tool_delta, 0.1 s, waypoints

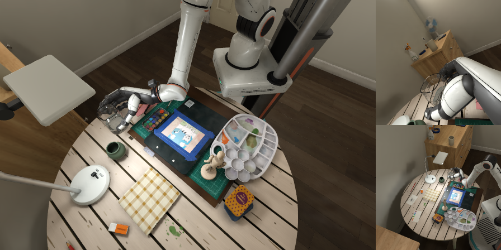R -312 517 337, -64 35 -68, -73 0 69, 105, tips 22 4 176, 30 129 178, 6 129 178, -18 130 173, -39 132 153. Camera 596, 0 86 50, 100 0 0

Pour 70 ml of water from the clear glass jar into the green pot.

R501500503501499500499t500501500i500500500m500500500r500500500l500500500
